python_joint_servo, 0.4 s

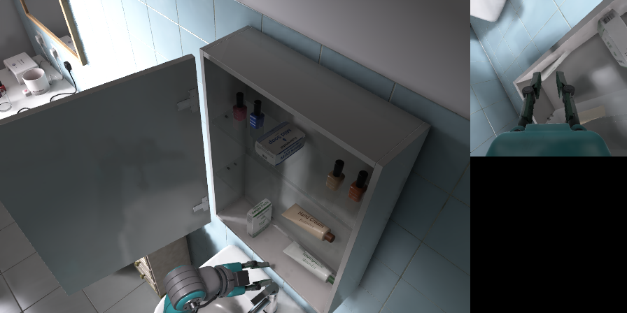R joints 21 52 115 7 -110 32, 967 -224 1265, 82 -19 -54, 48 74 47, 28. Camera 607 -542 2203, 45 51 -73, 74 -67 -1
arm.servo_j([0.361, 0.908, 2.001, 0.118, -1.913, 0.560])
arm.gripper.move(0.028)

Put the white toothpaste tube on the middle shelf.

arm.servo_j([0.448, 0.951, 1.909, 0.121, -1.907, 0.791])
